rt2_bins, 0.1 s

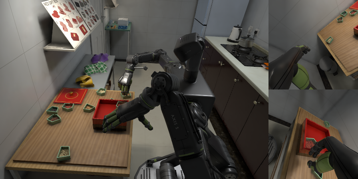R 343 -214 130, 2 3 -100, 36 93 4, 14, tips 15 32 124, 24 61 125, 6 61 125, -10 40 63, -21 40 59. L 301 328 343, -1 1 -100, -100 0 1, 96, tips 15 30 113, 21 -123 113, 4 -124 114, -12 -124 110, -29 -119 91. Base. Camera 282 786 798, 1 -84 -54, -100 -4 4

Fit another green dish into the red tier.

0 125 110 128 133 125 99 218 128 128 128 128 128 128 128 128 128 128 128 128 128 128 128 128 128 128 128 128 128 0 128 128 128 128 128 128 128 128 128 128 128 128 128 128 128 128 128 128
